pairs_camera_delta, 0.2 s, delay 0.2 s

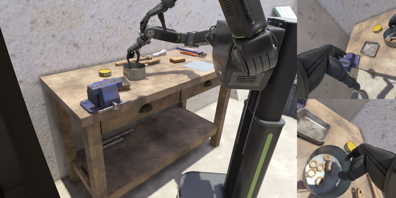R -96 -235 1268, -1 89 45, -99 4 -10, 23, tips 12 14 104, 13 64 105, 5 36 62, -8 33 55, -18 33 50. L 25 -298 890, -1 89 45, 100 5 -7, 81, tips 13 10 103, 18 -89 104, 3 -90 105, -11 -90 102, -24 -88 86. Camera 1342, 1 -89 -45

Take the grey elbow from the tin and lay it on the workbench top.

R: position x=+1 y=+55 z=+28 rotation rx=+0.2 ry=+0.2 rz=+0.6 grip=-1 thumb thumb_x=+0 thumb_y=+0 thumb_z=+0 index index_x=+0 index_y=+0 index_z=+0 middle middle_x=+0 middle_y=+0 middle_z=+0 ring ring_x=+0 ring_y=+0 ring_z=+1 little little_x=+0 little_y=+0 little_z=+0 | L: position x=+0 y=+0 z=+0 rotation rx=+0.1 ry=+0.0 rz=+0.1
